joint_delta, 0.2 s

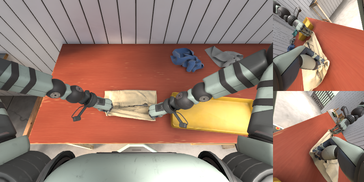R joints 111 29 22 129 -5 6 -108, 309 -87 880, 0 0 -100, 0 100 0, 0, tips 12 42 102, 19 42 106, 4 36 104, -11 38 102. L joints 115 38 15 124 -4 -5 -114, 338 146 881, 0 0 -100, -3 100 0, 0, tips 12 -35 104, 18 -41 105, 3 -39 106, -11 -38 102. Torso joints 802. Base. Head 0 62. Camera 119 0 1516, 47 0 -88, 0 -100 0

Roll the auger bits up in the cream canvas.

R535506498521510492516500t507531477i495475485m501491494r500500500 L528505493521508499507501t507461473i496525485m502513492r500499500 B500500500 E501499
